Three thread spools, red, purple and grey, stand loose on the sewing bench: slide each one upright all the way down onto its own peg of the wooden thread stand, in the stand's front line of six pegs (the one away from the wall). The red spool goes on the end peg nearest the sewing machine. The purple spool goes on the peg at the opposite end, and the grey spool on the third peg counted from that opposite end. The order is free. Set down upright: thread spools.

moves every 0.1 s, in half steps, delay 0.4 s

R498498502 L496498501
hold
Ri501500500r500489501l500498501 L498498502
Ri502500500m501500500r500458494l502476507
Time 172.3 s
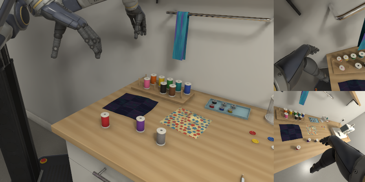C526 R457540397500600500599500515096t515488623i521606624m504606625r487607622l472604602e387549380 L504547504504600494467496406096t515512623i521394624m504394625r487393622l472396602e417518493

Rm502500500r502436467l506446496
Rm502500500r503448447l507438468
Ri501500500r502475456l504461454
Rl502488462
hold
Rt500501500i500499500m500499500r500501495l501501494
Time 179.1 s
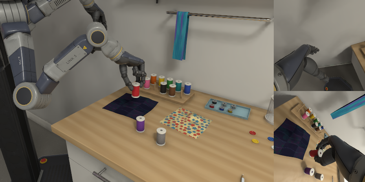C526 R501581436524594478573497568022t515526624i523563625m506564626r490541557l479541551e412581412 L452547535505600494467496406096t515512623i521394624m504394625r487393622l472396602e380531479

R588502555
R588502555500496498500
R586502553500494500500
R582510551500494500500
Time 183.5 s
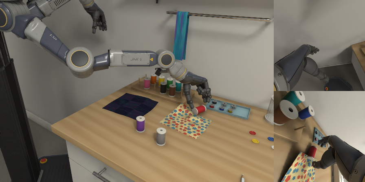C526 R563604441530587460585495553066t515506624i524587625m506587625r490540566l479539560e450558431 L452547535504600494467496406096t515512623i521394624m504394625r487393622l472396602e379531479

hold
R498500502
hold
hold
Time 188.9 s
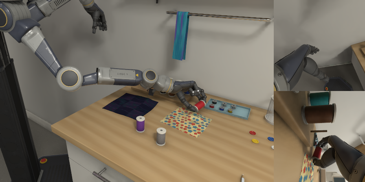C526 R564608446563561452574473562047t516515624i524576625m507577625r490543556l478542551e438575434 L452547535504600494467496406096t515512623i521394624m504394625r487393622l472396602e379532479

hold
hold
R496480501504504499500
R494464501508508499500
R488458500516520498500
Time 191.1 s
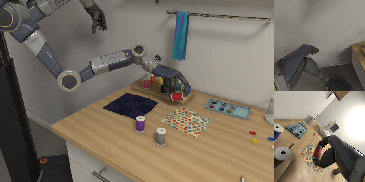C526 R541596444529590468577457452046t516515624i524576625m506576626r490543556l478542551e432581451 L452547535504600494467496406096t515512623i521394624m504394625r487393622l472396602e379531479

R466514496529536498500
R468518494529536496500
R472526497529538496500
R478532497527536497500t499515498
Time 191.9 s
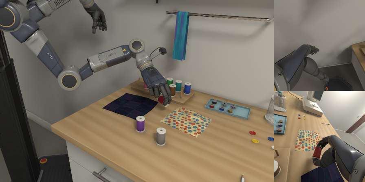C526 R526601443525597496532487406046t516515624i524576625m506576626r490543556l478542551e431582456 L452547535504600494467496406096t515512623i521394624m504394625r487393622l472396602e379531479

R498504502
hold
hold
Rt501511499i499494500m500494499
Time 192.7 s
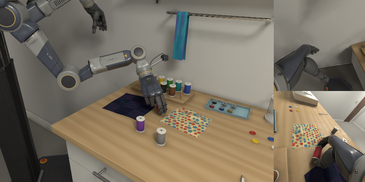C526 R524610443526596502520496402046t514515624i524576625m506577626r490543556l478542551e430582457 L452547535504600494467496406096t515512623i521394624m504394625r487393622l472396602e379531479

Rt500496500i500504500m500504500
Ri500505500m500505500r500499502l500499504
Rt500499500r500498506l500499503
Rr500499504l501498506
Rr500499503l500499503
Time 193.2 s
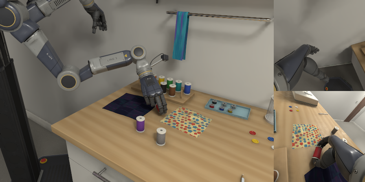C526 R524610443526597502520496402053t514512624i524579625m506579626r490543556l478542551e430582457 L452547535504600494467496406096t515512623i521394624m504394625r487393622l472396602e379531479

Rr500500502l500500503
Rt501500500l500500502
R498496500r500500502
R498480500r500500502
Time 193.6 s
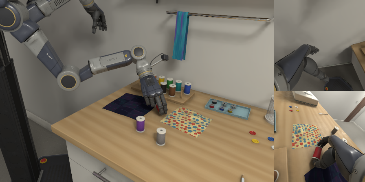C526 R524610443526597502520496402058t514510624i524583625m506584626r490541561l478540556e430582457 L452547535504600494467496406096t515512623i521394624m504394625r487393622l472396602e379531479

R498464502502498500500r500500502l501500501
R498464502504486499500r500500502
R496472500509474495500
R496480498513462494500r500499501l500499501
R497486496515456492500r500499501
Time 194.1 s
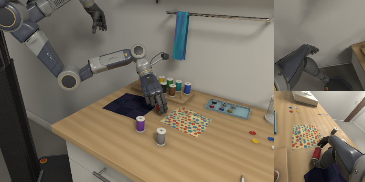C526 R524607443526596502520497402058t515510624i524583625m506584626r490541564l478540558e430582457 L452547535504600494467496406096t515512623i521394624m504394625r487393622l472396602e379531479

R499488496515452490500
R499488496515452490500
R499488496515452492500
R500490496515450492500
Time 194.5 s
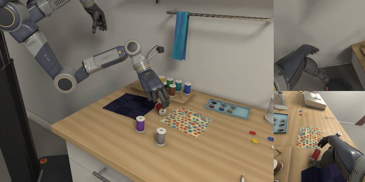C526 R524602443527595515541503409058t515510624i524583625m506584626r490540565l479539559e427584455 L452547535504600494467496406096t515512623i521394624m504394625r487393622l472396602e379531479

R502490496515450490500
R501490494515452490500
R503492492517452492500
R505496493517452492500
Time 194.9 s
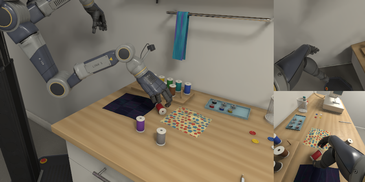C526 R524599442524590536571509431058t515510624i524583625m506584626r490540566l479539560e423587450 L452547535504600494467496406096t515512623i521394624m504394625r487393622l472396602e379531479

R505500493515450490500
R505504493515450490500
R505504493515452492500
R505506495515452492500
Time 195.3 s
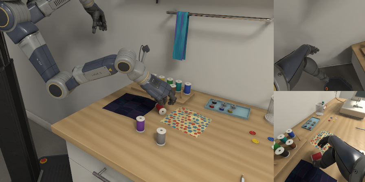C526 R525598441513583554592510462058t515510624i524583625m506584626r490540566l479539560e425586445 L452547535505600494467496406096t515512623i521394624m504394625r487393622l472396602e380531479

R504508497515452490500
R502508498515456490500
R500506500509472495500
hold
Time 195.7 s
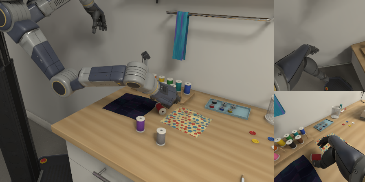C526 R526599440495576565600506500058t515510624i524583625m506584626r490540566l479539560e433579437 L452547535505600494467496406096t515512623i521394624m504394625r487393622l472396602e380531479

hold
R496498503
R496500503t500504500i500496500m500495499
R496514503t500505500i500495500
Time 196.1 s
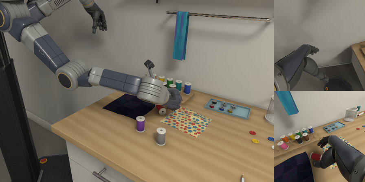C526 R527600439481570569596500526058t515510624i524583625m506584626r490540566l479539560e442568429 L452547535504600494467496406096t515512623i521394624m504394625r487393622l472396602e379531479

R496528503498502498500t500505500i500495500m500495500
R496534503t500504500i500495500m500495500
R496532503t500504500i500495500m500495500
R498524502t500504500i500495500m500495500
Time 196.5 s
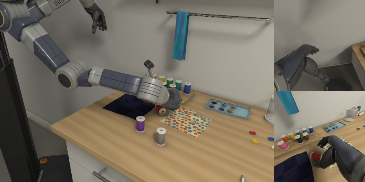C526 R526601439481571568597500526055t515511624i524581625m506581625r490540566l479539560e442568430 L452547535505600494467496406096t515512623i521394624m504394625r487393622l472396602e379531479

R498514502t500504500i500495500m500495500
R498504502t500504500i500495500m500495500
Rt500504500i500495500m500495500
Rt500504500i500495500m500495500
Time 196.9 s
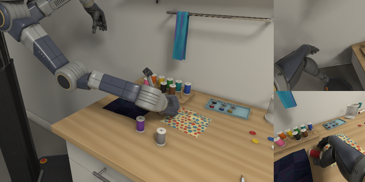C526 R526608439482571568597500525043t515517624i524575625m506575625r490540566l479539560e441570430 L452547535504600494467496406096t515512623i521394624m504394625r487393622l472396602e379531479

Rt500504500i500495500m500495500
Rt499505500i500495500m500495500
Rt499505500i500494500m500495500
Rt500501500i500499500m500499500
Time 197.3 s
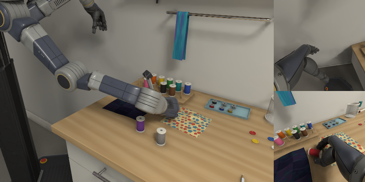C526 R526610439482571568597500525033t516521624i524569625m506569625r490540566l479539560e441570430 L452547535504600494467496406096t515512623i521394624m504394625r487393622l472396602e379531479

Rt500506499i499497499m500498499r500500499l500501499
Rt501512497i499495498m500495498r500500497l501500498
Rt501516496i499493498m500493497l501500497
Rr500500497l501501497
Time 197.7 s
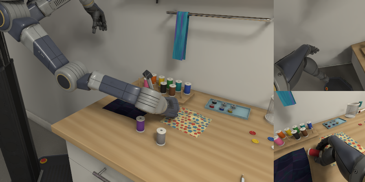C526 R526610439482571568597500525025t515524625i524564626m506565626r490540566l479539560e441570430 L452547535504600494467496406096t515512623i521394624m504394625r487393622l472396602e379531479

R498496502t501515496i499492498m500492497r500500497l501500497
R498480502r500500497l501500498
R498460502m499492497r500500497l500500498
R496446503493496495500
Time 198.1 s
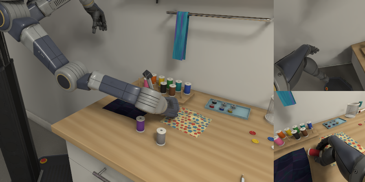C526 R526610439482571568597500525024t515526624i524564625m506565625r490540563l479539557e441570430 L452547535504600494467496406096t515512623i521394624m504394625r487393622l472396602e379531479

R495440505483494490500r500501497l500500498
R495446507478490485500
R497454508474488483500l500501498
R501458510472488480500
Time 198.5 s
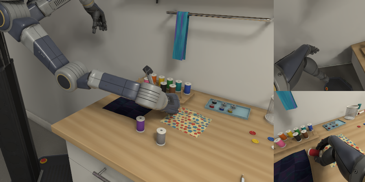C526 R526604439483572568597500525023t515526624i524563625m506565625r490540560l479539554e441570430 L452547535504600494467496406096t515512623i521394624m504394625r487393622l472396602e379531479

R502460512472488480500r499501499
R504462517472488480500
R507466521472488480500l500501499
R511470524472490482500r500501499
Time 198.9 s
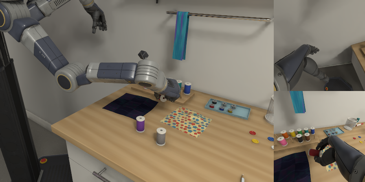C526 R526594440488584552594493533023t515526624i524563625m506565625r491541558l479540552e440571432 L452547535504600494467496406096t515512623i521394624m504394625r487393622l472396602e379531479

R513472526470490480500
R514476530470488480500
R516482532472488480500
R518486532472488480500
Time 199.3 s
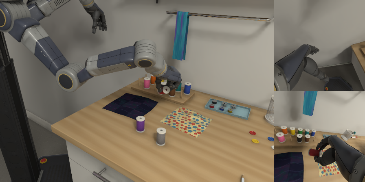C526 R528587443497595532589488543023t516526624i524563625m506565625r490541557l478541552e440572434 L452547535504600494467496406096t515512623i521394624m504394625r487393622l472396602e379531479

R518490532472488480500
R518494532472488480500
R516498532470490480500
R518498534470490480500
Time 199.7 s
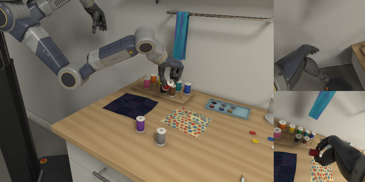C526 R533583448510599511583486554023t516526624i524563625m506565625r490542556l478541551e441572436 L452547535504600494467496406096t515512623i521394624m504394625r487393622l472396602e379531479

R518498534472490480500
R518500532472488480500
R518504532470488480500
R518506532470488480500
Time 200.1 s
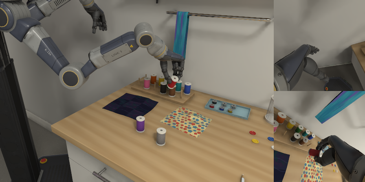C526 R538582454524597491576487564023t516526624i524563625m506565625r490542556l478541551e441573439 L452547535504600494467496406096t515512623i521394624m504394625r487393622l472396602e379531479

R518506532472488480500
R518510531472490480500
R516516530472490480500
R513522524478492485500
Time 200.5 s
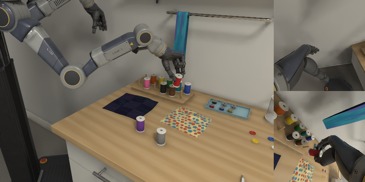C526 R543582460540588473568491573023t516526624i524563625m506565625r490542556l478541551e440574442 L452547535504600494467496406096t515512623i521394624m504394625r487393622l472396602e379531479

R510526519485494490500
R505516511493496495500
hold
hold
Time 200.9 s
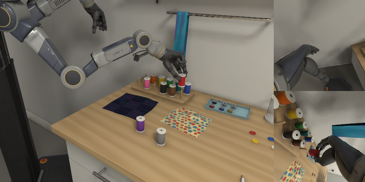C526 R548585466554574460561498579023t516526624i524563625m506565625r490542556l478541551e439576444 L452547535504600494467496406096t515512623i521394624m504394625r487393622l472396602e379531479

hold
R496498501502500502500
R496502501505500509500
R498504500507500511500
R498504502
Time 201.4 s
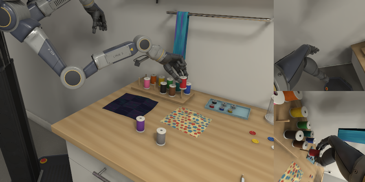C526 R549588468557570458560500580023t516526624i524563625m506565625r490542556l478541551e438576445 L452547535504600494467496406096t515512623i521394624m504394625r487393622l472396602e379531479

R496508501
R496508501
R498508502
R498508502
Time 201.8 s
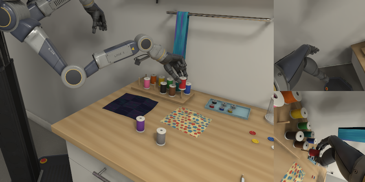C526 R549589468553574460559501580023t516526624i524563625m506565625r490542556l478541551e439575445 L452547535504600494467496406096t515512623i521394624m504394625r487393622l472396602e379531479

R498508502
R498508502
R498508502
R498508502
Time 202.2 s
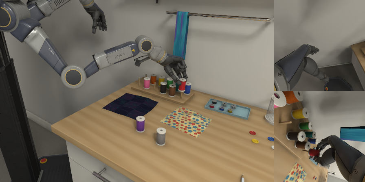C526 R549591468553575460560501580023t516526624i524563625m506565625r490542556l478541551e439576445 L452547535504600494467496406096t515512623i521394624m504394625r487393622l472396602e379531479

R498508502
R498508502
R496508501
R496508501
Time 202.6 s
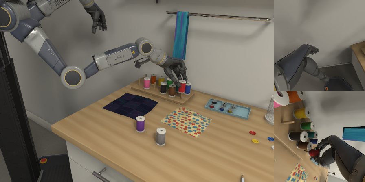C526 R549593468553575460560501580023t516526624i524563625m506565625r490542556l478541551e438576445 L452547535504600494467496406096t515512623i521394624m504394625r487393622l472396602e379531479

R498508502
R498508502
R498508502
R498510502
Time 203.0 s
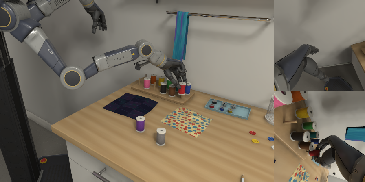C526 R549595468553575460560501580023t516526624i524563625m506565625r490542556l478541551e437577445 L452547535504600494467496406096t515512623i521394624m504394625r487393622l472396602e379531479

R498510502
R498508502
R498506502
R498506502
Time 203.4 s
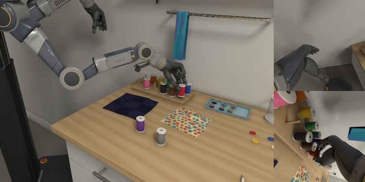C526 R549598468553575460560501580023t516526624i524563625m506565625r490542556l478541551e437577445 L452547535504600494467496406096t515512623i521394624m504394625r487393622l472396602e379531479

R496506501
hold
hold
hold
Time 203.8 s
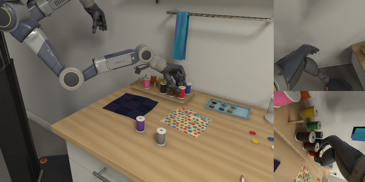C526 R549600468553575460560501580023t516526624i524563625m506565625r490542556l478541551e436578445 L452547535504600494467496406096t515512623i521394624m504394625r487393622l472396602e379531479

Rt500513497i498492498m500491497r500501500
R498498502t500507499i499496499m500495499
Rt501500500i501500500m500499500r500499500
R498496500t500499500i501502500m500502500r500499500
Rt500498500i500503500m500503500
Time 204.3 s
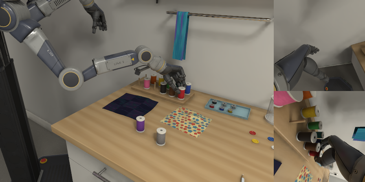C526 R549601468553575460560501580023t515526624i524563625m506565625r490542556l478541551e436578445 L452547535504600494467496406096t515512623i521394624m504394625r487393622l472396602e379531479

R498486502t500497500i500504500m500504500
R498472502t500492500i500510500m500509500r500499502l500499501
R495452495500502500500t500488500i500515500m500514500r500499506l501497503
R492432487502506502500t500491500l501498505
R484430466506510503500l500499503
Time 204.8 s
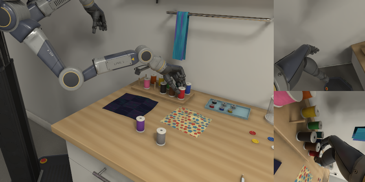C526 R549601468553575460560501580027t515524624i525565626m506567626r490542556l478541551e436578445 L452547535504600494467496406096t515512623i521394624m504394625r487393622l472396602e379532479

R474444436509514505500m500502499r500500502l500500502
R464464415511516507500r500500502l500500502e492502467
R461482406513518508500
R462494404513520508500r500500502
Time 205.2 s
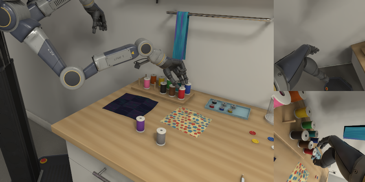C526 R548591466552576460561501579050t515514625i524579626m506579626r490540561l479539554e438576444 L452547535504600494467496406096t515512623i521394624m504394625r487393622l472396602e379531479

R462500404511518507500r500500502l501500502
R462500404511518507500
R462502404511518509500
R462502404511518509500r500500501l500500501
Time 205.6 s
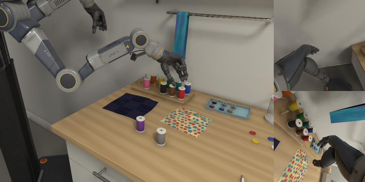C526 R541583449543581461570497571054t515512624i524581626m506581625r490540564l478539557e436577438 L452547535504600494467496406096t515512623i521394624m504394625r487393622l472396602e379531479

R462502404511518507500
R460506404511518507500
R461512406511518507500
R465520413511518507500
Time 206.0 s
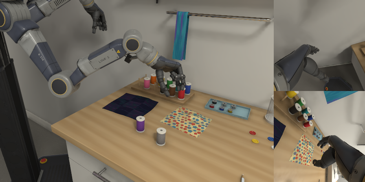C526 R533584427533587463579496561054t515512624i524581626m506581625r490541565l479539559e432579433 L452547535504600494467496406096t515512623i521394624m504394625r487393622l472396602e379531479

R469532424509516507500
R477536445507512505500
R486534470504508502500
R493524489
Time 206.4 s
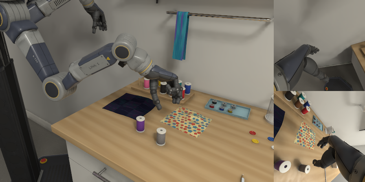C526 R525586406523592467587496549054t515512624i524581626m506581625r490540566l479539559e430579427 L452547535504600494467496406096t515512623i521394624m504394625r487393622l472396602e379531479

R496510500
hold
R498498502500500500500
hold
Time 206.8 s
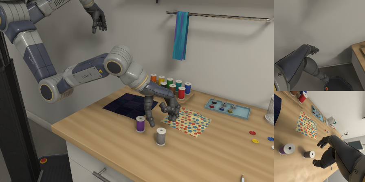C526 R520594393516594471591496540054t515512624i524581626m506581625r490540566l479539559e427580425 L452547535504600494467496406096t515512623i521394624m504394625r487393622l472396602e380531479

hold
Re497498490
R498496502e489496474
Re482494464
